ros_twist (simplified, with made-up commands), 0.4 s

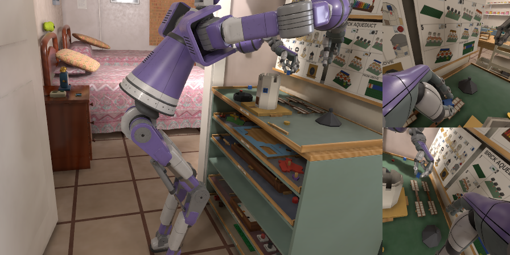R 530 -251 1084, 0 0 -100, 70 71 0, 96, tips 15 -10 124, 23 105 125, 7 105 126, -10 40 66. L 562 31 997, -26 -52 -81, -89 45 0, 10, tips 15 -34 124, 24 -59 126, 7 -59 125, -10 -43 56. Base. Camera -337 -1264 1235, 29 89 -35, 96 -29 5

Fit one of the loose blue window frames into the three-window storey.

right_twist: {linear: {x: 0.000, y: 0.000, z: 0.000}, angular: {x: 0.00, y: 0.00, z: 0.00}}
right_gripper: {position: 0.096}
right_thumb: {thumb_x: 0.000, thumb_y: 0.000, thumb_z: 0.000}
right_index: {index_x: 0.000, index_y: 0.000, index_z: 0.000}
right_middle: {middle_x: 0.000, middle_y: 0.000, middle_z: 0.000}
right_ring: {ring_x: 0.000, ring_y: 0.000, ring_z: 0.000}
left_twist: {linear: {x: -0.132, y: -0.109, z: 0.068}, angular: {x: 0.03, y: -0.05, z: -1.15}}
left_gripper: {position: 0.000}
left_thumb: {thumb_x: 0.000, thumb_y: 0.000, thumb_z: 0.000}
left_index: {index_x: 0.000, index_y: 0.000, index_z: 0.000}
left_middle: {middle_x: 0.000, middle_y: 0.000, middle_z: 0.000}
left_ring: {ring_x: 0.000, ring_y: 0.000, ring_z: 0.000}
cmd_vel: {linear: {x: 0.000, y: 0.000}, angular: {z: 0.000}}
